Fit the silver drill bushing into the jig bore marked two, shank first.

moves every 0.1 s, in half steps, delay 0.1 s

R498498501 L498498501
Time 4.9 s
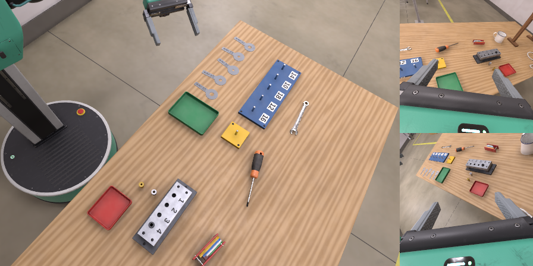C565 R389635265578555529510535407110e277666249 L496639387539543418411496455110e440675495

hold
L500504500501500502500
L505512496499498504500e504508492
L510520492499496509500e507518483
L512530487498496511500e507520478
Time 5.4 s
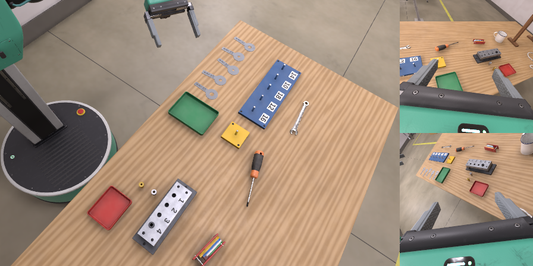C565 R389635265578555529510535407110e277666248 L497641386538543419411494455110e440675494

L515540482499496515500e509522473
L516548475500494517500e513528466
L517554466501494521500e517530458
L513562455502496523500e519532453
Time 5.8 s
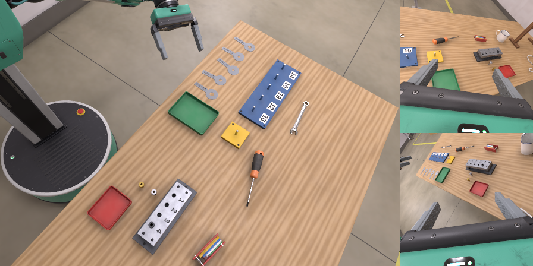C565 R389635265578555529510535407110e277666248 L500650381536548420414483451110e442681488

L510566445504496522500e523534445
L504572435506496523500e524536436
L500572423506498523500e528532430
L491572412508500523500e532528423
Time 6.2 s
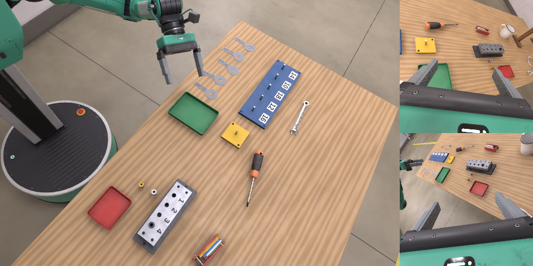C565 R390635265578555529510535407110e277666248 L503665368529556422420470448110e446688477

L482568404512502521500e533526416
L476562398513502519500e536518411
L468560393516502515500
L463554392517504511500
